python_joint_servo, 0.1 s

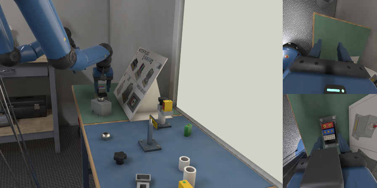R joints -29 24 69 13 -77 -39, 552 103 57, 15 34 -93, 92 -40 0, 52. L joints 15 8 104 0 -86 -128, 554 345 124, 42 12 -90, 84 -42 34, 52. Torso joints 735. Base. Camera -125 -941 410, 65 71 -29, 74 -67 3
right.servo_j([-0.505, 0.425, 1.210, 0.231, -1.338, -0.678])
right.gripper.move(0.052)
left.servo_j([0.263, 0.137, 1.812, -0.004, -1.502, -2.241])
left.gripper.move(0.052)
torso.move(0.735)
base.move(0.000, 0.000, 0.000)

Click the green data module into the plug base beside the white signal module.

right.servo_j([-0.505, 0.419, 1.253, 0.226, -1.373, -0.660])
base.move(0.000, 0.000, 0.001)
